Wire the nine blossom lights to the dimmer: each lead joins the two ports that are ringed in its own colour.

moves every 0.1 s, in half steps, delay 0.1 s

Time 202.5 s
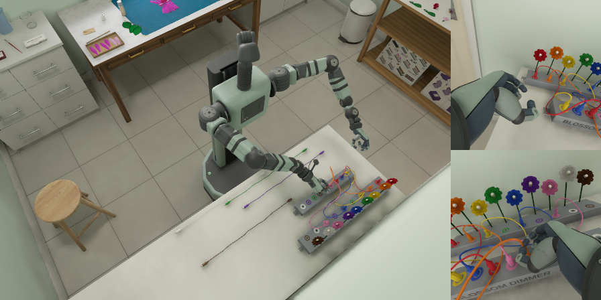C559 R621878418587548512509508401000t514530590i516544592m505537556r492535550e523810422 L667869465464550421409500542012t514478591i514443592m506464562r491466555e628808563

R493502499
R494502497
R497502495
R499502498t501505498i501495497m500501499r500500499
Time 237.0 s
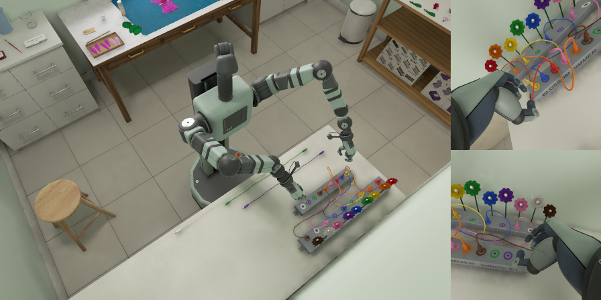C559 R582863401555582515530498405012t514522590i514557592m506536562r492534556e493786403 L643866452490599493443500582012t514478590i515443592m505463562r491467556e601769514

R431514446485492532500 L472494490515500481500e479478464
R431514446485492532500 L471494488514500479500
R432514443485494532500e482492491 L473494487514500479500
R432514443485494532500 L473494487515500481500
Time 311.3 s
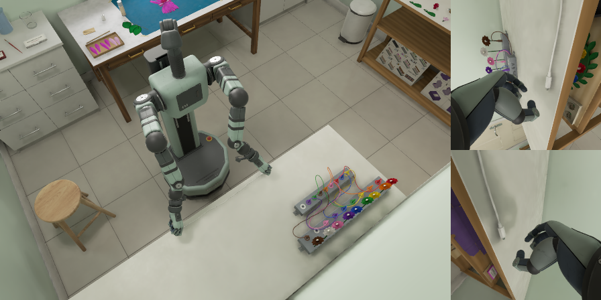C559 R424883365448577463558500418012t514522591i515557592m505537563r492534555e418783431 L546882447557577528456500590013t515478591i515443592m505463562r492466555e506787492

hold
hold
R502498504
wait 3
R513510511 L487510496
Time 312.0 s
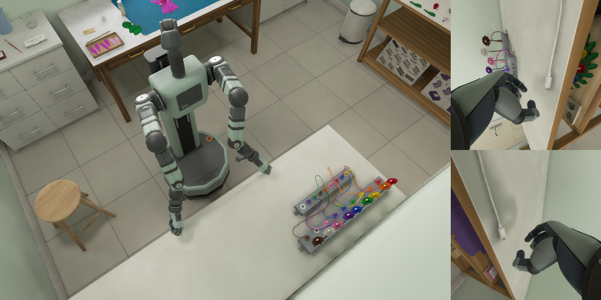C559 R424883365448577463558500418012t514522591i515557592m505537563r492534555e418783431 L546882447557577528456500590013t515478591i515443592m505463562r492466555e507787492

R526524520498502501500 L472524485499500498500e489536488
R533532524 L465532480501500497500e493554486
R533534525 L468534481503500496500e496560488
R524530519 L477528487501500497500e501552493
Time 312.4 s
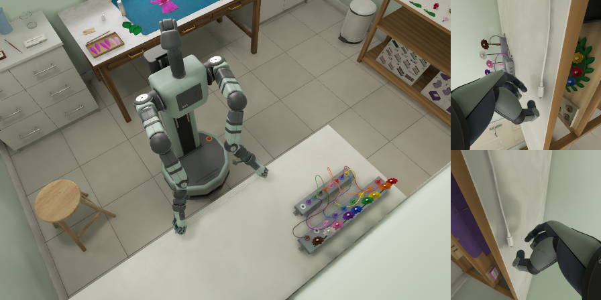C559 R429888368447576463557500418012t514522591i515557592m505537563r492534555e423787432 L541887444557577528456500590013t515478591i515443592m505463562r492466555e505793490

R511522512 L487522496e503538496
R504516507 L494516501e501526497
R502512504 L499512503e504520500
Le507514501
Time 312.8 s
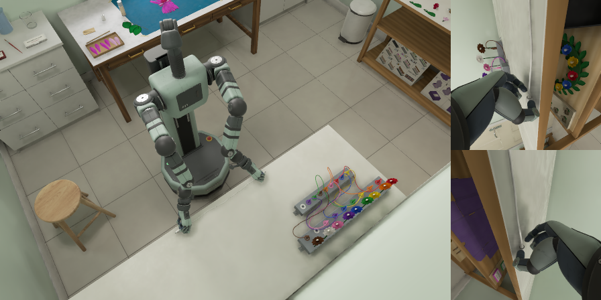C559 R432894370447576463557500418012t514522591i515557592m505537563r492534555e426793432 L537892442558576529456500590013t515478591i515443592m505463562r492466555e505801489

hold
Lt500499500
Li499500500
Rt501502500i500498500 Lt500498500i500502500
Rt501505500i500495500 Lt500495500i500505500
Ri500495500
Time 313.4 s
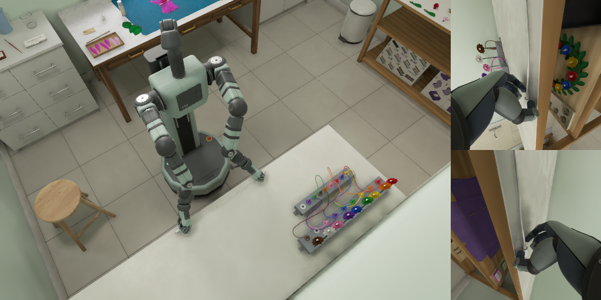C559 R432895371447576463557500418012t514522591i515557592m505537563r492534555e426794432 L537893442558576529456500590012t514478591i514444592m505463562r492466555e506802489

Ri500495500 Li501505500
Ri500495500 Li501505500
Rt500501500i501495500 Lt500499500i500505500
Rt500502500i501495500 Lt500498500i500505500
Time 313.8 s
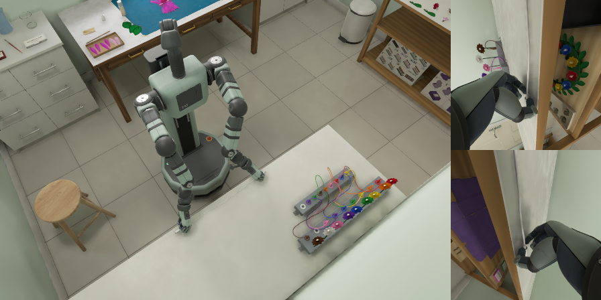C559 R432895371447576463557500418004t515527591i515550592m506537563r492534555e426794432 L537893442558576529456500590004t514473591i515449592m505463562r492466555e506802489

Rt500502500i501495500 Lt500497500i500505500
Rt500504500i500495500 Lt500496500i500505500
Rt500504500 Lt500500499i500501500
Rt500500499i500499499 Lt501498498i501502498m500500499
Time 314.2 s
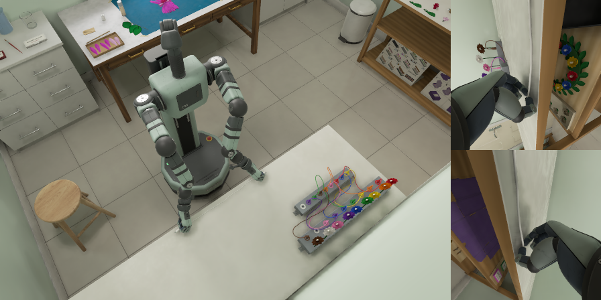C559 R432895370447576463557499418000t514529591i516545592m506537563r492534555e426793432 L537893442558576529456500590000t514471591i516454592m505463562r492466555e506802489

Rt501503498i501496498m500500499r500500499 Lt501496497i501504497m500500497r500500498
Rt501506497i501494497m500500497r500500497 Lt501496498
Rt501507497i502493496 Li500503499m500500497r500500497
Rm500500497r500500498 Li500504498m500500497
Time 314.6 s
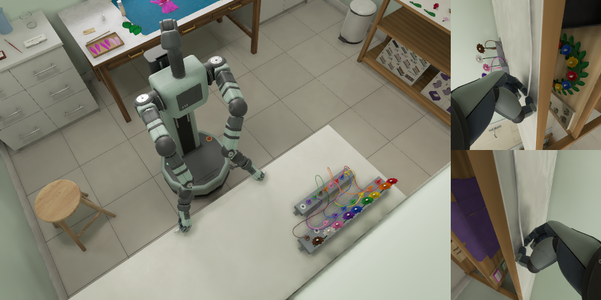C559 R432895370447576463557500418000t515529591i516544592m506537561r492534554e426793432 L537893442558576529456500590000t515471590i516455591m505463560r492466554e506802489

Ri500493496m500500497r500500498 Li500503499r500500498
R500504504501500502500i498495497r500500498 Lt500498499m500500497r500500498
Rm500500497r500500498
Lt500497499r500499498
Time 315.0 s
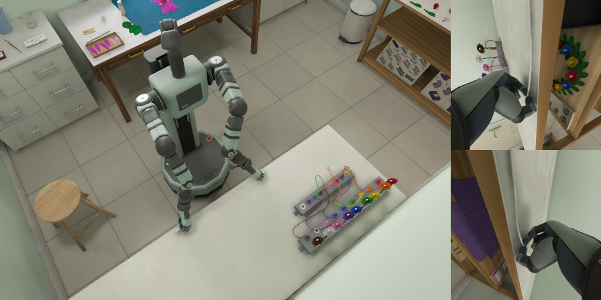C559 R432895371447576463557500418000t514530590i517543591m506537558r492534551e426794432 L537893442558576529456500590000t515471590i516455591m505463557r492466551e506802489

Ri500494497m500500498r500500498 Lt501496498i501503498
R501500502m500500498 Lt500497499i500502499
R502492504502500499500 L498492501
R504478507503500496500t501507497m500501498r500501499 L496478500496498502500
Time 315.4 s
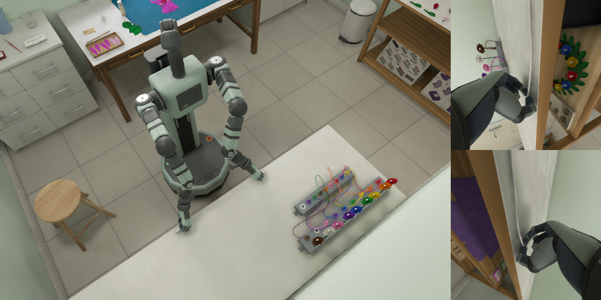C559 R432895370446576463557500418000t514530590i518543591m506537555r492534549e426794432 L537893442558576529456500590000t515471590i516455591m506463555r492465549e506802489

R508450507503500489500t501506498i499495497r500501499 L494454497489496506500m500500501
R510428511505502484500t501504499i499496498 L490434494485492510500
R513418516509504478500t501503499i499497498m500500501r500501500 L487424496478488514500
R513420520513504473500m500499502r500501501 L486426498474488516500
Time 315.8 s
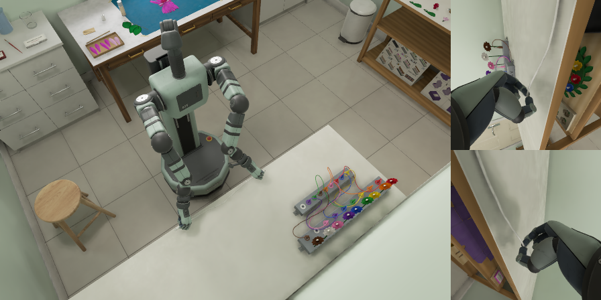C559 R434885372452581466556498417000t514530591i516543592m506538553r492535548e422783433 L536885441554580525453504588000t514471590i516455591m506463556r492465549e508794491

R510434520515504472500t501504498 L492440502473488518500
R508450520515504472500i501496498m500500502r500500501 L493454504473486518500
R509460522514504470500 L494462505473486518500
R508464525514504470500 L493464508472486519500
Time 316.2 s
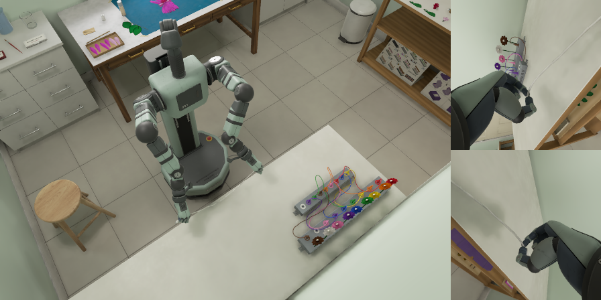C559 R437871376469592476553496415000t514530591i516544592m506537555r492536549e409769435 L533871440541590513443514581000t514471590i516455591m506463556r492465549e514783496

R507466526512504471500 L494464510472486519500
R507466526512506471500 L495466512473486518500
R508464523514506470500 L494466510472486519500
R508464523514504470500e435496505 L493466508472486519500
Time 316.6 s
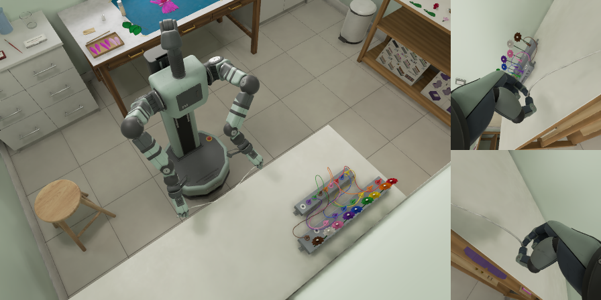C559 R439864381490599486548493413000t514530591i516544592m506537556r492535549e396763437 L531864441527596496433521571000t514471590i516455591m506463556r492465549e520777503

R507468526514504470500 L493468508473486518500
R508470525514504470500 L494470510473486518500e528494528
R507474521514504470500 L494476510472486519500e530500527
R507480521514504470500 L496482509472486519500
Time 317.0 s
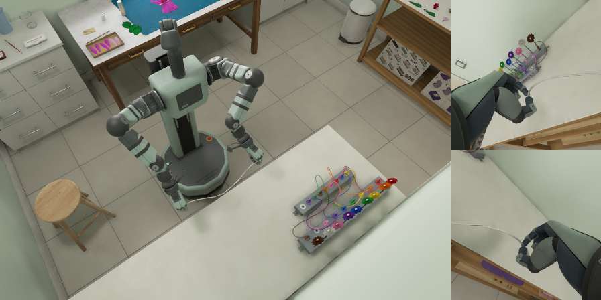C559 R442857386513599497543492410000t514530591i516544592m506537556r492535549e381762439 L529857442514597478422524558000t514471590i516455591m506463556r492465549e526773510

R507488521515504472500 L496488509473486518500
R504494521515504472500 L496492509473486517500
R504496521514504470500 L493496508471488517500
R506496520512504471500 L494498510472488519500
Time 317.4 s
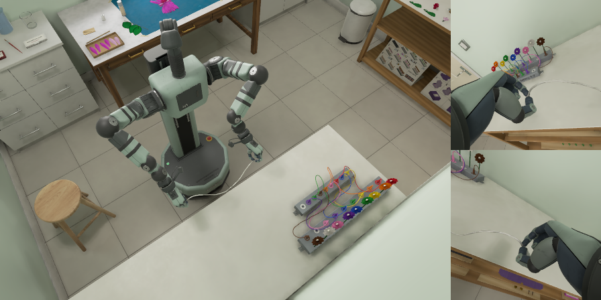C559 R444854391534594507538493408000t514530591i516544592m506537556r492535549e370766440 L527854443504591458413524544000t514470590i516455591m506463556r492465549e530774514

R506496520512504471500 L494498510473486518500
R504496521514504470500 L496496509473486518500
R504496521514504470500 L493496508472486519500
R506496520514504470500 L493498508472486519500
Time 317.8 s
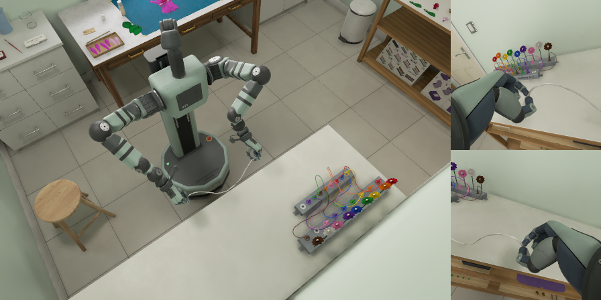C559 R446853395555582515534494406000t514530591i516544592m506537556r492535549e359774440 L526853444496580440407519531000t514470590i516455591m506463556r492465549e534776516

R507498521514504470500 L493498508472486519500
R507498521512504471500 L493496508472486519500
R507498521512504471500 L493498508473486517500
R506498520513504473500 L495498507474486516500e483508475
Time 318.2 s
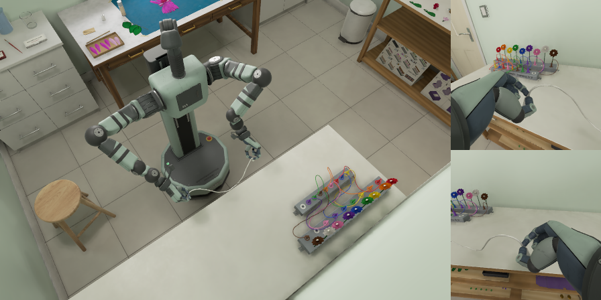C559 R448852399572566520530497405000t514530591i516544592m506537556r492535549e352784441 L524852444492564424402509517000t514470590i516455591m506463556r492465549e535780515

R504498516510504477500 L494498505478490514500e477500474
R503498514507502483500 L496496505485492510500e480500479
L498500505492494506500
R500498504501500497500
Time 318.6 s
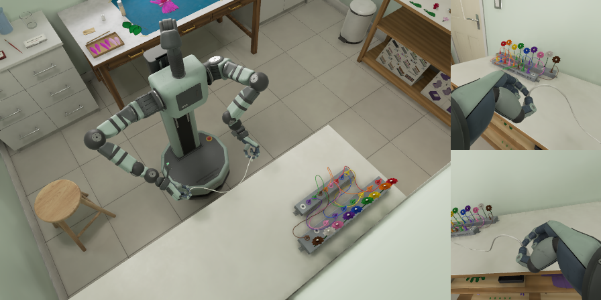C559 R449851402583550523527500404000t514530591i516544592m506537556r492535549e348792441 L523851445493550414400501509000t514470590i516455591m506463556r492465549e531781510

hold
hold
R499498503
hold
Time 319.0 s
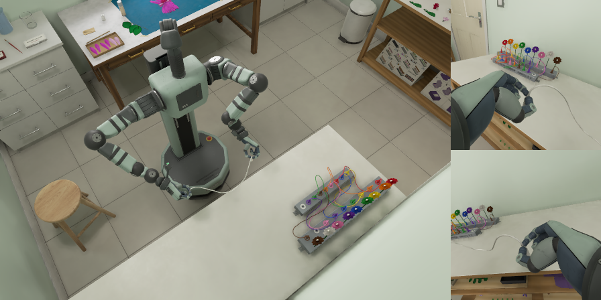C559 R449851403584549523527500404000t514530591i516544592m506537556r492535549e348792441 L523851445493549413400500508000t514470590i516455591m506463556r492465549e530781509

L497498504
hold
hold
hold
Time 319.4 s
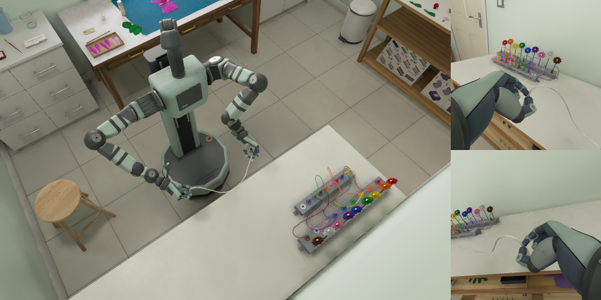C559 R449851402584549523527500404000t514530591i516544592m506537556r492535549e348792441 L523851445493549413400500508000t514470590i516455591m506463556r492465549e530781509

B502501500
B509504500
B518508500
B528511499
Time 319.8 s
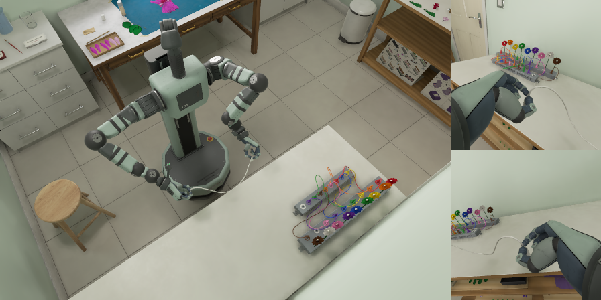C559 R451851402584549523527499404000t514530591i516544592m506537556r492535549e349792440 L524851444493549413400500508000t514470590i516455591m506463556r492465549e531781508

B536514499
B543518500
B548520500
L500498504 B551521499
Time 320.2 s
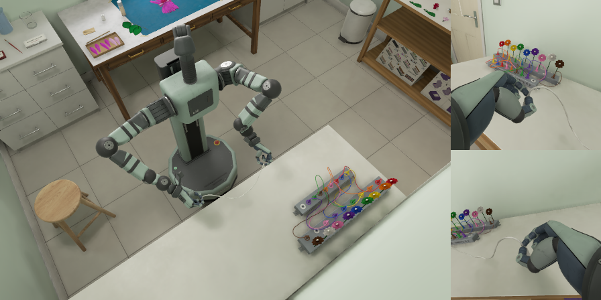C559 R466851391584549523526500404000t514530591i516544592m506537556r492535549e363792431 L540851433493549413400500508000t514470590i516455591m506463556r492465549e545781499

B552522499
B552522499
B551521499
B548519499
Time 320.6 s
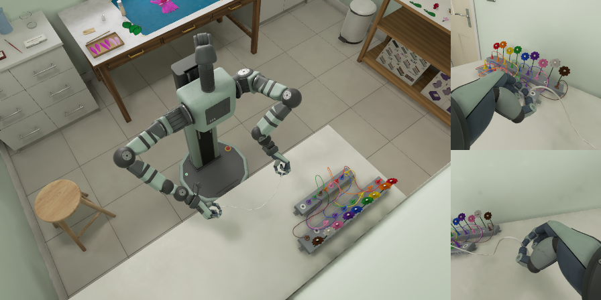C559 R488851378584549523526500403000t514530591i516544592m506537556r492535549e384792419 L561851420493549413400500508000t514470590i516455591m506463556r492465549e566781485

B542517500
B535515500
B528512500
B519508499
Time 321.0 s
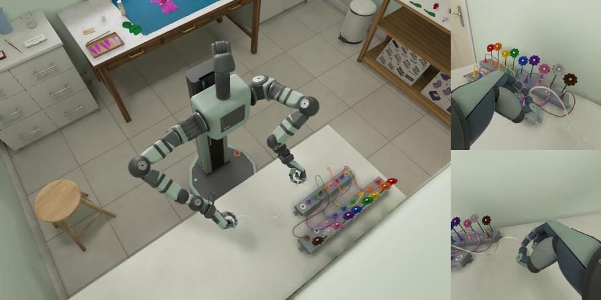C559 R504852367584549523526500403000t514530591i516544592m506537556r492535549e400792408 L578851409493550413400500508000t514470590i516455591m506463556r492465549e583781474

B509504500
hold
hold
hold
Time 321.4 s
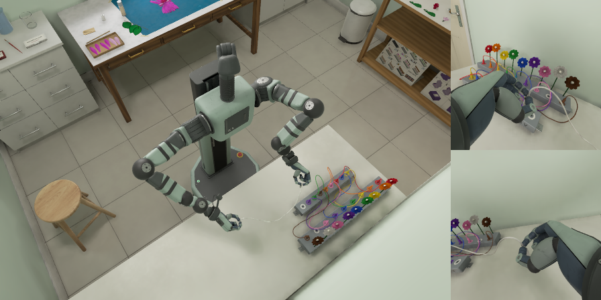C559 R507851365584549523526500403000t514530591i516544592m506537556r492535549e405792405 L581851407493549413400500508000t514470590i516455591m506463556r492465549e588781471

hold
hold
hold
hold
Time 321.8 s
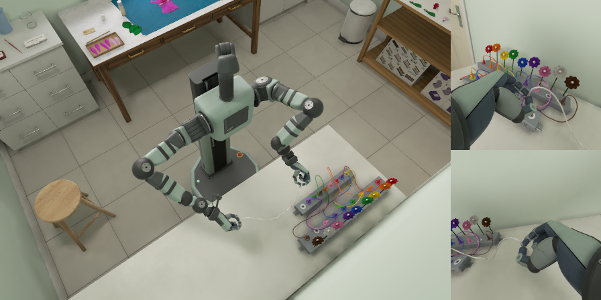C559 R507851365584549523526500403000t514530591i516544592m506537556r492535549e405792405 L581851407493549413400500508000t514470590i516455591m506463556r492465549e588781471

hold
hold
hold
hold
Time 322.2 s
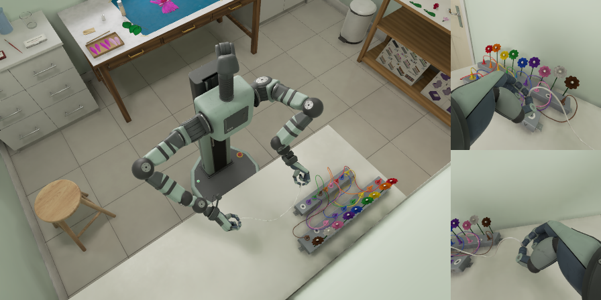C559 R507851365584549523526500403000t514530591i516544592m506537556r492535549e405792405 L581851407493549413400500508000t514470590i516455591m506463556r492465549e588781471

hold
hold
hold
hold
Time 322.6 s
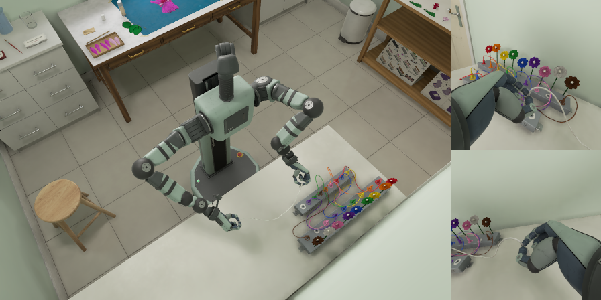C559 R507851365584549523526500403000t514530591i516544592m506537556r492535549e405792405 L581851407493549413400500508000t514470590i516455591m506463556r492465549e588781471

hold
L509504482500494500500e492496493
L517510459499490503500e480498483
L525516435500484504500e476508476
L532520418498480505500i501503499
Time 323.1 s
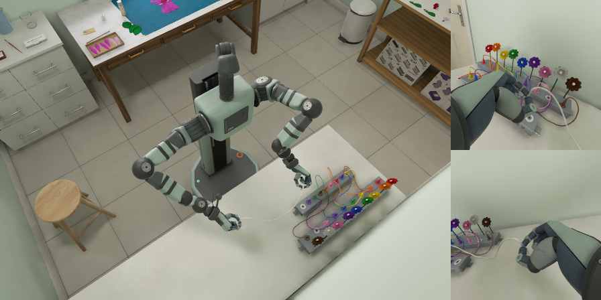C559 R507851365584549523526500403000t514530591i516544592m506537556r492535549e405792405 L583852402496549413400499504000t514470590i516455591m506463556r492465549e586781469

L537522411498478505500
L539522410500478504500t501496498i501504498m500500499
L536522409500478504500t501495498r500499499
L534524413498478505500i501505497m500500498
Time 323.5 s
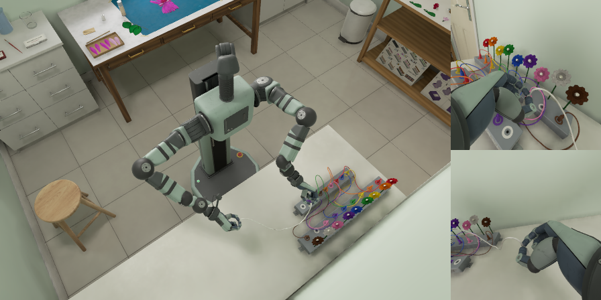C559 R507851365584549523526500403000t514530591i516544592m506537556r492535549e405792405 L591857382508549413401495488000t514470590i516455592m506463556r492465549e579788461

L530532424497484504500t501494498i501506497r500499498
L528540436499488503500m500499498
L522544455
L513546473t501494497i500506496
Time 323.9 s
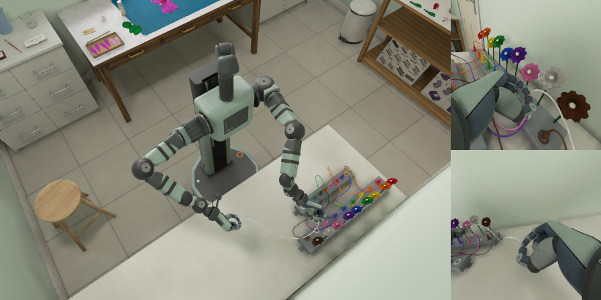C559 R507851365584549523526500403000t514530591i516544592m506537556r492535549e405792405 L598865364518549415403492475000t515469590i517456592m506463554r492464547e568803453

L507538487
L503524496i500506497
L501510502t500497499i500504499
Li500503499m500500501r500500501
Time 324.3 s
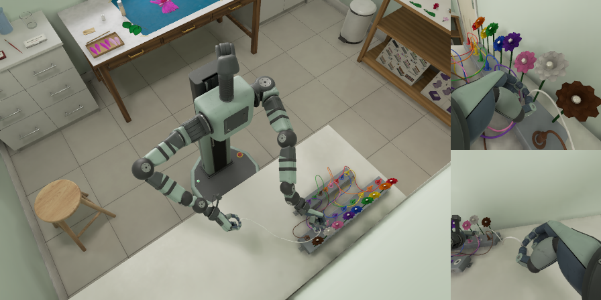C559 R507851365584549523526500403000t514530591i516544592m506537556r492535549e405792405 L600873359519549415404492474000t515469590i516456592m506462553r492464547e562814451

Lm500501502r500501502
hold
Lm500500502
hold
L503498505
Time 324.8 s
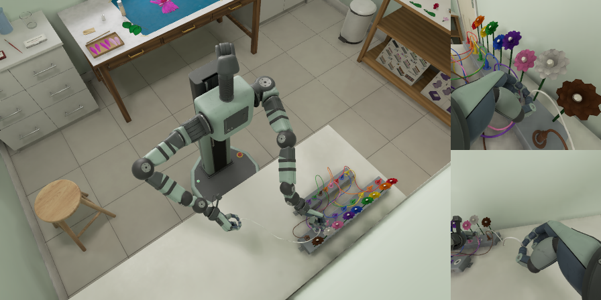C559 R507851365584549523526500403000t514530591i516544592m506537556r492535549e405792405 L600873359519549415404492474000t514470590i516456592m506463555r492465549e562815451

hold
hold
hold
L500502500
L501506497
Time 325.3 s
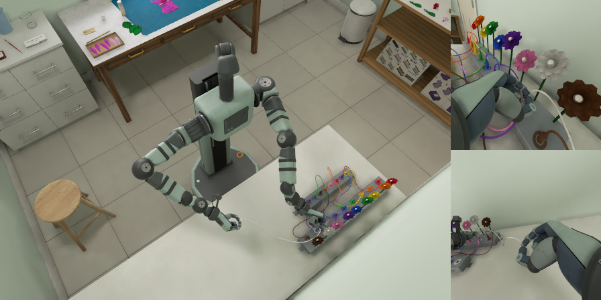C559 R507851365584549523526500403000t514530591i516544592m506537556r492535549e405792405 L600873359519549415404492474000t514470590i516456592m506463556r492465549e562815451

L501510502
L502510508
L501506511
L500504509
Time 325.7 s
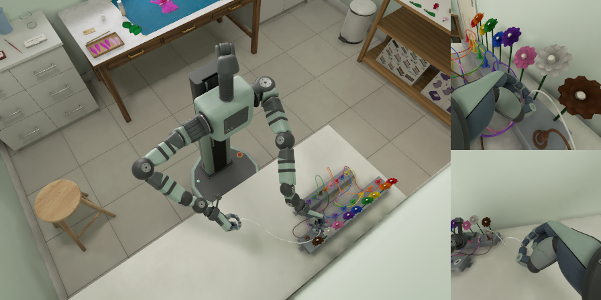C559 R507851365584549523526500403000t514530591i516544592m506537556r492535549e405792405 L601876359519549415404492474000t514470590i516456592m506463556r492465549e561818451

L499502507
L497502506
L498500510
L499500512
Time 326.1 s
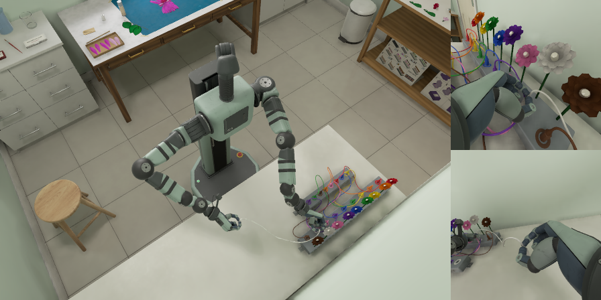C559 R507851365584549523526500403000t514530591i516544592m506537556r492535549e405792405 L600877360519549415404492474000t514470590i516456592m506463556r492465549e561818451

L503502510
L502502508i501504497r500500501
L499504507t501495498i501505497
L497504506m500500499r500500499
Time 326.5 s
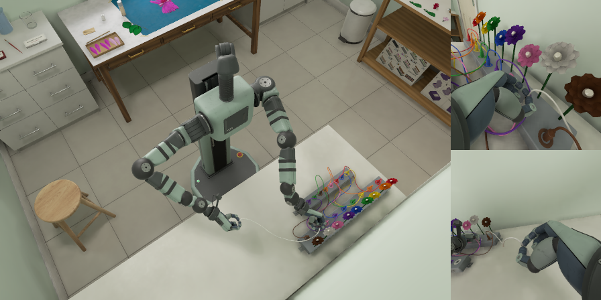C559 R507851365584549523526500403000t514530591i516544592m506537556r492535549e405792405 L600877361519549415404492474000t514470590i516456592m506462556r492465549e562817452

L496506509t501494497i501506496m500500498r500499498
L497506511t501493497
L500506509i500507496m500500498
R501498502 Lr500500499
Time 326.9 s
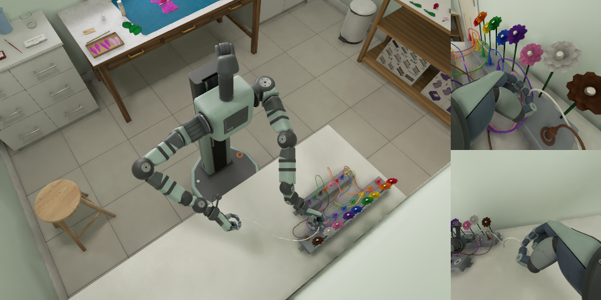C559 R507851365584549523526500403000t514530591i516544592m506537556r492535549e405792405 L600877362519549415404492474000t515470590i518456592m506462554r492464548e563816452

hold
L497504504
hold
hold
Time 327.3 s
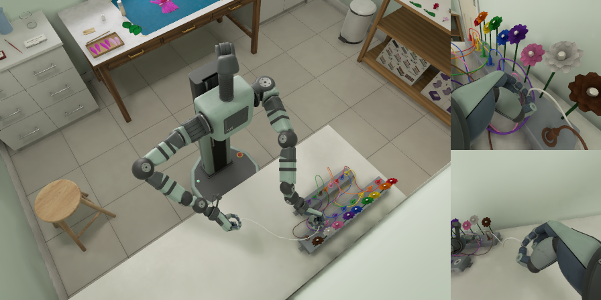C559 R507851365584549523526500403000t514530591i516544592m506537556r492535549e406792405 L600877362519548415404492474000t515470590i516456592m506462553r492464547e563816452

L495504503
L494504501
L496506500
L498508501
